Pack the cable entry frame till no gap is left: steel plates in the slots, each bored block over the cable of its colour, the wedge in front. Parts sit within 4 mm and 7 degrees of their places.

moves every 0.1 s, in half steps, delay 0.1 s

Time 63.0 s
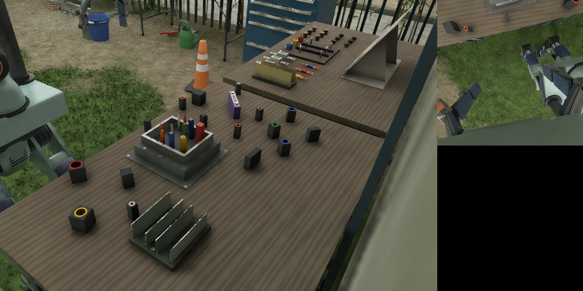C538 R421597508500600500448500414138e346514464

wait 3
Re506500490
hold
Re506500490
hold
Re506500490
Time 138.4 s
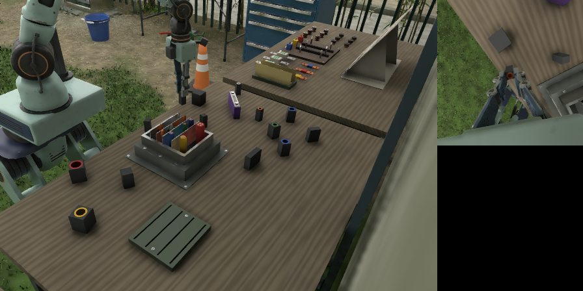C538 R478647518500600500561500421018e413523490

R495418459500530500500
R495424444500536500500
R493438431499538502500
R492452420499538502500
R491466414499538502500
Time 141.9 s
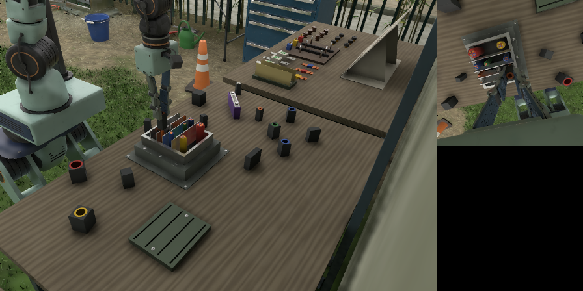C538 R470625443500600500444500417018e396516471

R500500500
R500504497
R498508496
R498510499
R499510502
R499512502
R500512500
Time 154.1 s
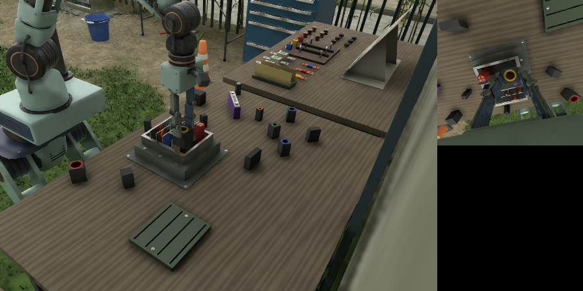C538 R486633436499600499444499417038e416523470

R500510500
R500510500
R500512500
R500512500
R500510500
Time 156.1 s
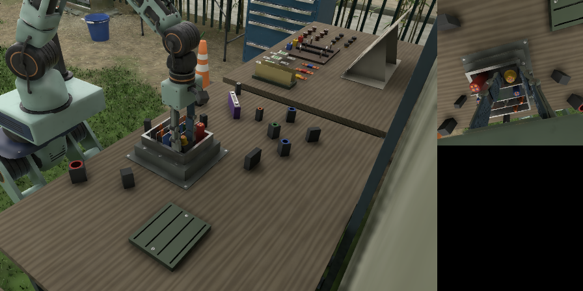C538 R486644436499600499444499417046e420525469

hold
hold
R500490500
R500476500
R500460500
R499452502
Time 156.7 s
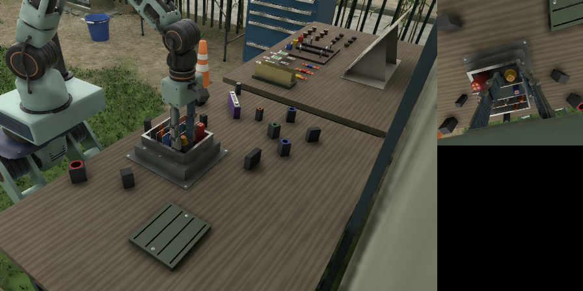C538 R486641436499600499444499417046e419524470

R491458511
R481470526500496500489
R464484546500490500500
R451492564500484500500
R444496576500480500500
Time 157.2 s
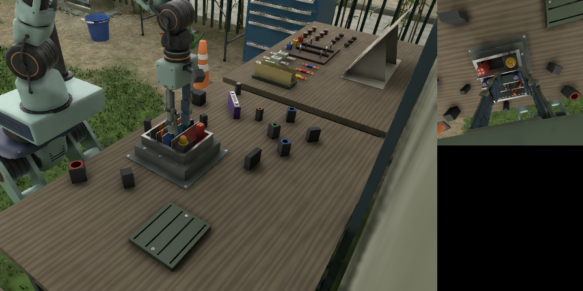C538 R480632443500600499448499414035e406519472

R440500580500476500500
R439502582502474501500
R437504581502472501500
R440512580502472501500
R443520577502474501500
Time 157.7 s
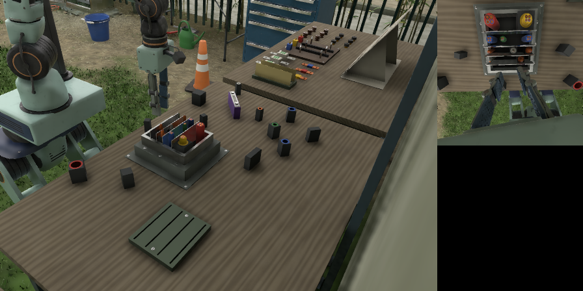C538 R465632462501600499468500405035e391515474

R450532568502476501500
R459542555502476501500
R473546535502480501500
R486544520502486501500
R494534508502494501500
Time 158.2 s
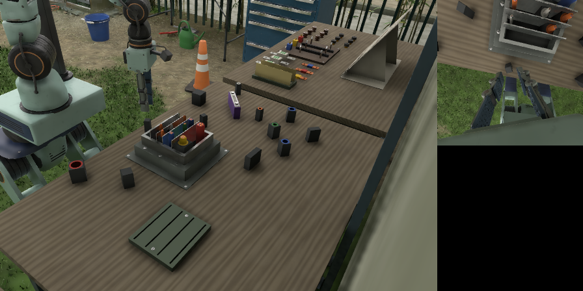C538 R453641479501600499490499401035e385514475

R497524503500496500500
R500514500
R500508500
hold
hold
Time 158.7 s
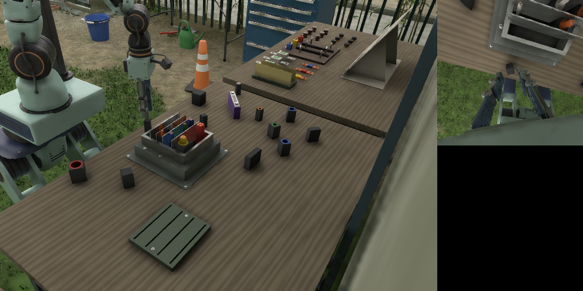C538 R452647480500600499494499400035e390515476

hold
R500508500
R500516500
R501526498500498500500
R501528498
R500524500
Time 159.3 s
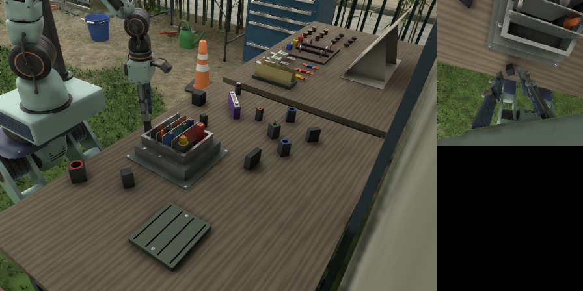C538 R452650480500600500494500400035e392515476

R499518502
R500512500
R500506500
R500502500
hold
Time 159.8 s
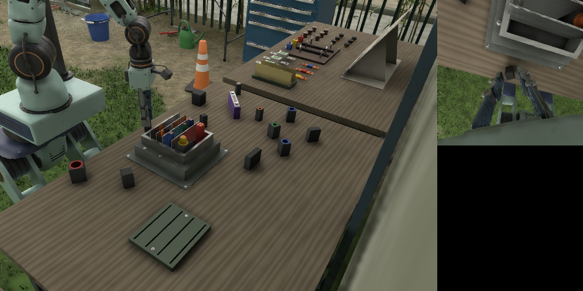C538 R452655480500600500494500400035e397516477

R500500500500500500465
hold
hold
hold
hold
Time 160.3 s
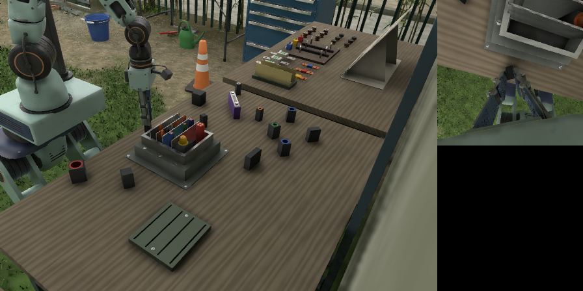C538 R452655480500600500494500400019e397516477

hold
hold
hold
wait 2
R500488500
R500472500
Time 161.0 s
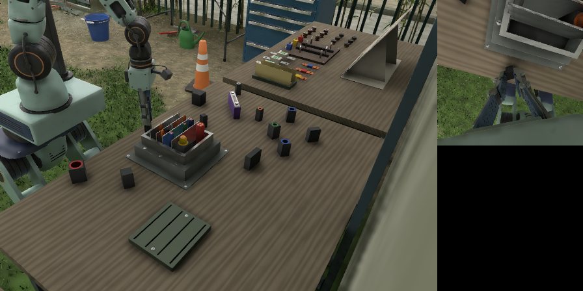C538 R452655480500600500494500400018e397516477

R500450497500504500500
R501430496502508501500
R502410488502516501500
R507398480500526500500
R514404462499532502500
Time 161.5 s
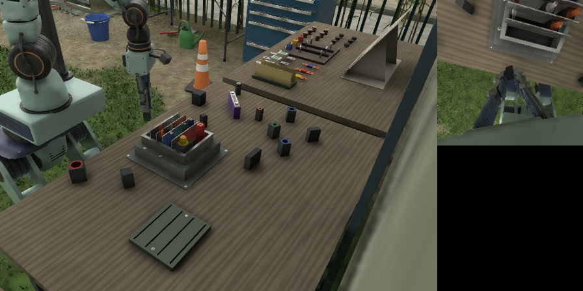C538 R453637478501600500485500401018e379514473

R524416444499534502500
R530444424499534502500
R535470409499534502500
R537494406500532500500
R537506413500528500500
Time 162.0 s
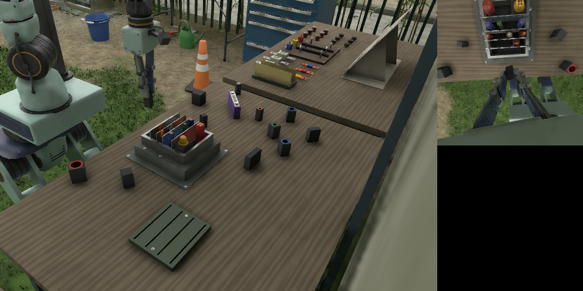C538 R460620459500600500456500410018e382514472

R527516431498520499500
R519524453497514500500
R509528477
R504526493498502499500
R500518500
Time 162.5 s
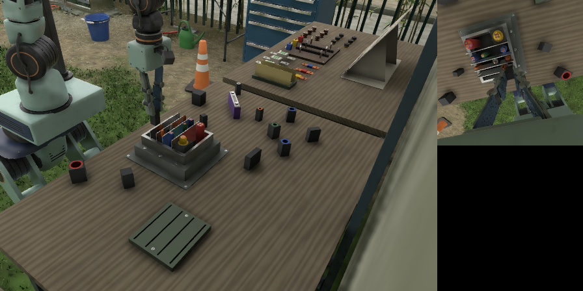C538 R466626446499600500444499417018e392515472

R499510502
hold
R500502500
hold
hold
hold
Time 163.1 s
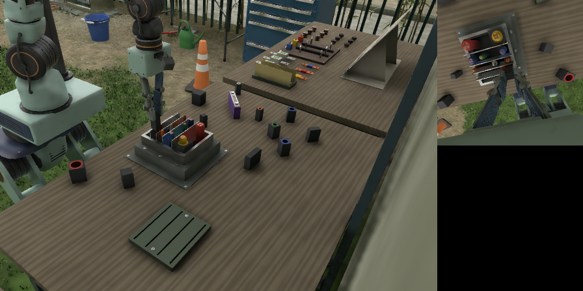C538 R465628446500600500443500418018e392515472

R500504500
R502506501
R502508501
R500510500
R500512500
R500510500
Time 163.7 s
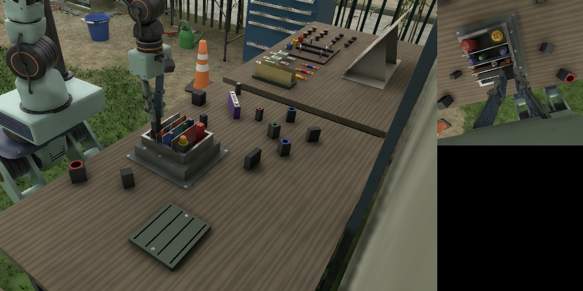C538 R466630446500600500443500418018e393515472

R500510500
R500510500
R500510500
R500510500
R500510500
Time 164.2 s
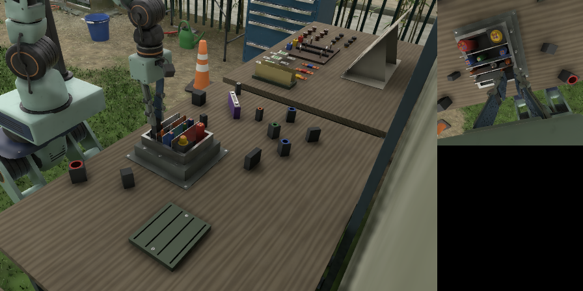C538 R466633446500600500443500418018e395516472

R500510500
R500510500
R500510500
R500508500
R500506500500500500510
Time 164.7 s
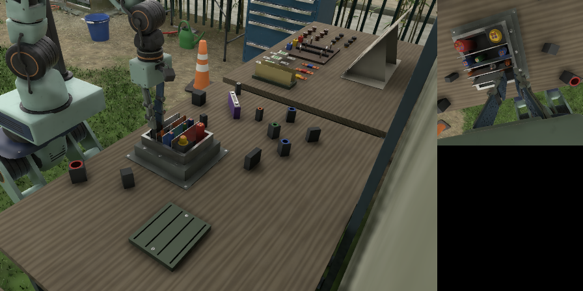C538 R466636446500600500443500418018e397516471

R500504500500500500507
hold
hold
hold
hold
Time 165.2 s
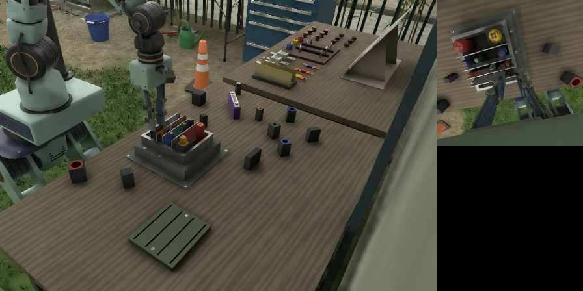C538 R466636446500600500443500417025e397516471

hold
R500490500
R503478505500500500529
R515476526
R532482548
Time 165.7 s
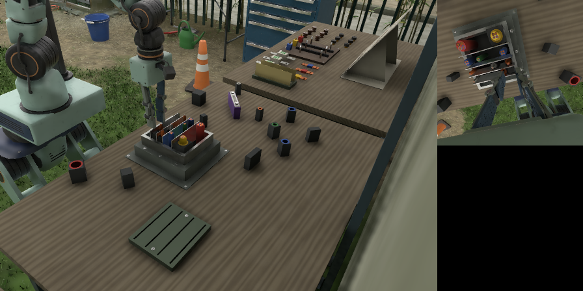C538 R466633447500600500443500418028e396516472

R547490571
R556496586500498500500
R558498593e539510528
R555500596
R550500599501498498500
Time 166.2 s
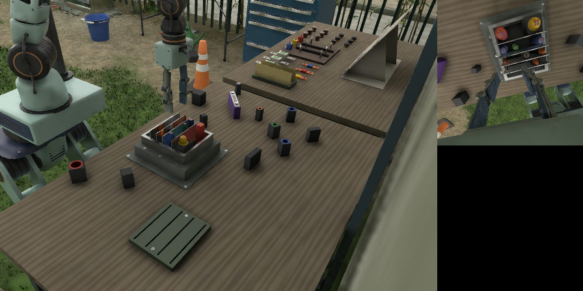C538 R480631468500600499444499417054e402517476

R541500600
R533500606501498498500
R527500607501496498500
R519500610
R512500610502498501500
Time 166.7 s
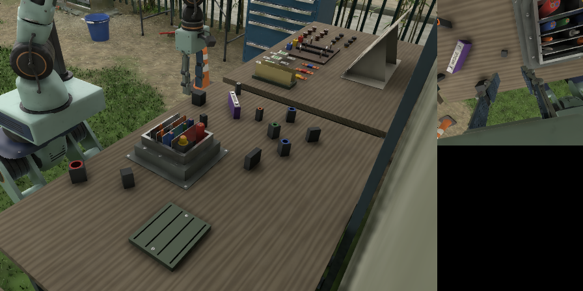C538 R489631497500600499446499416054e411521484

R505504609
R503512608501498498500
R503526599501498498500
R501540585
R502550559503498500500
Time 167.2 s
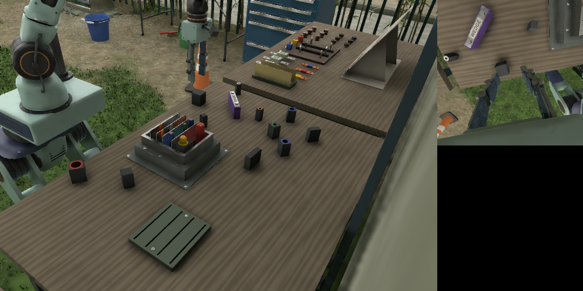C538 R491637527500600499447499415054e418527497

R503550534
R500540513
R499530504
R500518500
R501510498
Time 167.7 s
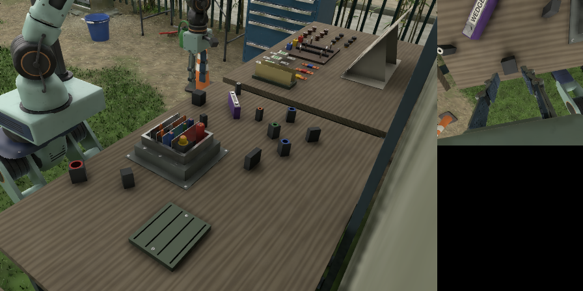C538 R491647532500600500448500415054e423530500

R501504498
hold
hold
R498508499
R498518499
R497526500
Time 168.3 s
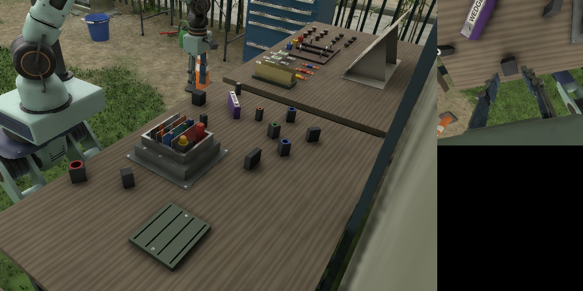C538 R491649532500600500448500415054e423531500

R499528502
R500524500
R500518500
R500510500
R502506501
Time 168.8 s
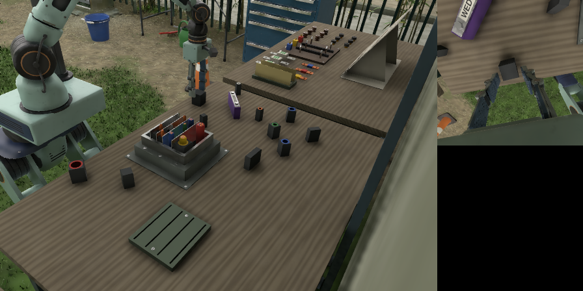C538 R491655532500600500448500415054e426533502

hold
R500500500
R500500500500498500460
R500500500500498500460
R500500500500500500460
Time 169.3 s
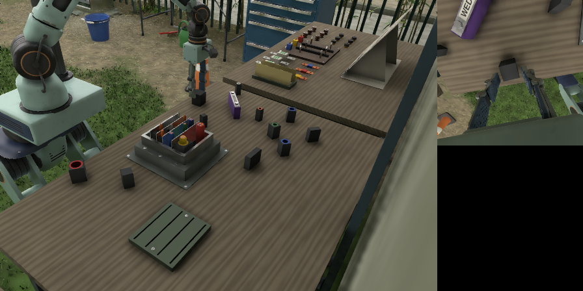C538 R491655532500600500449500414049e426533502

R500498500500500500460
R500500500500500500490
R500500500498500499490
R500500500498500499490
R500500500500500500500
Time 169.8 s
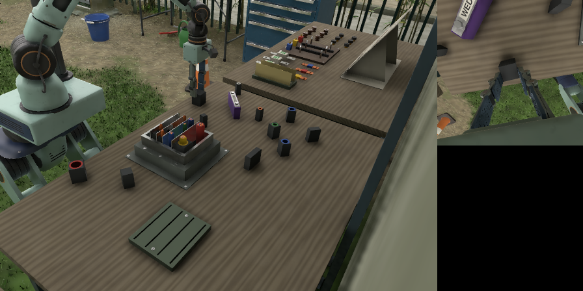C538 R491655532501600500449500414038e426533502

hold
hold
hold
hold
R498488499
R498474499e486492501
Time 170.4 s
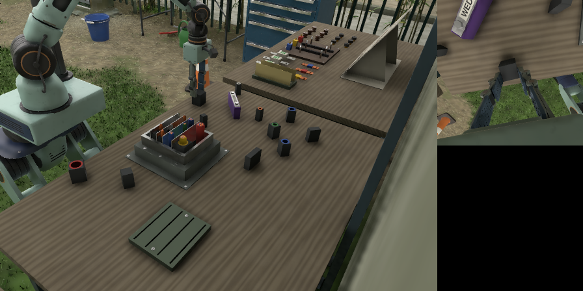C538 R491655532500600500449500414038e426533502

R500454497500496500500
R500436494500490500500
R501422483500480500500
R500420472500470500500
R499426457499464502500
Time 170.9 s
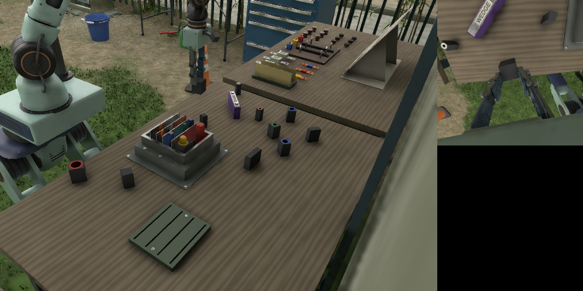C538 R491637528501600500462500408038e418527496

R500432445499462502500
R499444433500462500500
R499454423500462500500
R500466419498462499500
R499476415497460500500
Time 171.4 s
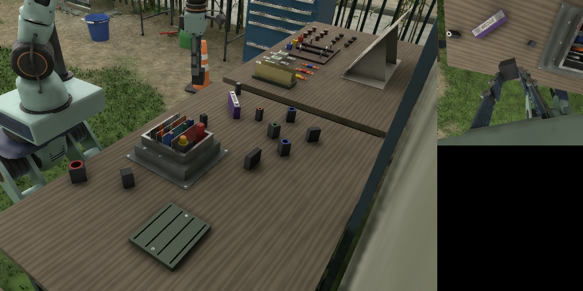C538 R491623510501600500497500400038e411521486

R498484412497460500500
R500488411499462502500
R500494411500462500500
R501498412498462499500
R501498412497462500500
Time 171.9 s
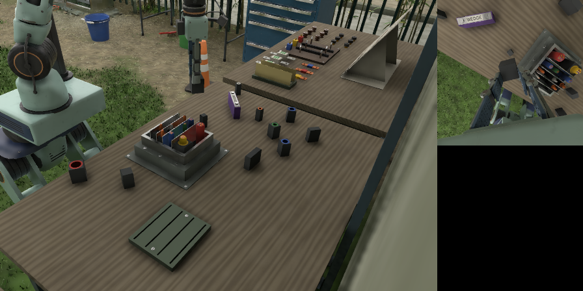C538 R490620486501600500533500405038e407519478

R501498412497460500500
R500500411500460500500
R498500412500462500500
R500500411498462499500
R501500412497462500500
